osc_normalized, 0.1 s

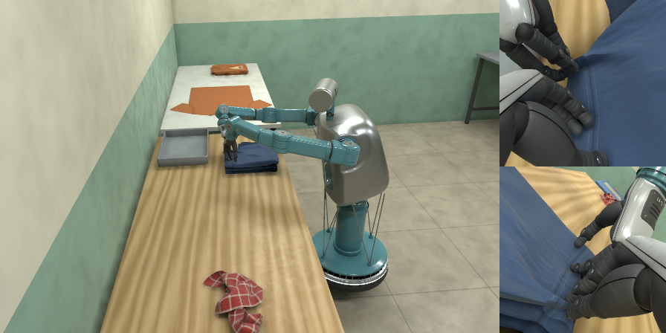R 671 -164 63, 0 21 -98, -4 98 21, 0, tips 13 42 126, 22 51 126, 4 51 127. L 650 -69 57, -13 22 -97, -48 84 25, 33, tips 15 -23 125, 21 -70 125, 4 -70 125. Base. Camera 694 1868 1018, -6 -88 -46, -100 8 -2

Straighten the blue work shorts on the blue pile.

[-0.005, -0.003, 0.001, -0.007, 0.000, 0.000, 1.00, -0.008, -0.061, 0.031, 0.005, 0.049, 0.023, -0.001, 0.034, 0.009, 0.000, 0.000, 0.000, 0.000, 0.000, 0.000, 0.31, 0.000, 0.000, 0.000, 0.000, 0.000, 0.000, 0.000, 0.000, 0.000, 0.000, 0.000, 0.000]
